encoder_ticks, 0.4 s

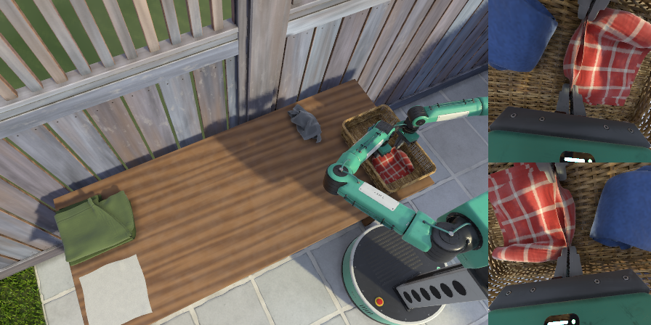R joints 77 32 -96 99 88 -75 -23, 534 -85 839, -14 15 -98, 99 1 -14, 2. L joints 78 26 -97 96 88 -74 -19, 537 39 839, -14 -13 -98, -99 -1 14, 4. Torso joints 637. Base. Camera 136 956 2326, 39 -19 -90, -43 -90 1
2929,2415,955,3178,3049,1200,1782,2,2941,2341,941,3140,3053,1202,1829,4,637,0,0,2048

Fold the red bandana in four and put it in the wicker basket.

2929,2410,958,3163,3054,1197,1771,35,2941,2341,941,3140,3054,1202,1828,0,637,0,0,2048
